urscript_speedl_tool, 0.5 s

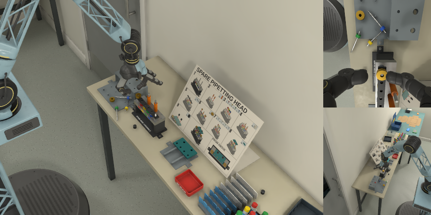R -122 1361 1402, 0 100 0, 84 0 54, 32, tips 0 -29 158, 30 125 157, 0 26 160, -30 123 159. Base. Camera 1509, 0 72 69, 100 0 0

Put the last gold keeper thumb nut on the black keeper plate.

speedl(in_tool([0.066, -0.028, -0.001, -0.01, 0.01, -1.24]), a=5)
rq_move(202)
set_thumb([0.000, 0.000, 0.000])
set_index([0.000, 0.000, 0.000])
set_middle([0.000, 0.000, 0.000])
set_ring([0.000, 0.000, 0.000])
set_base([0.000, 0.000, 0.000])
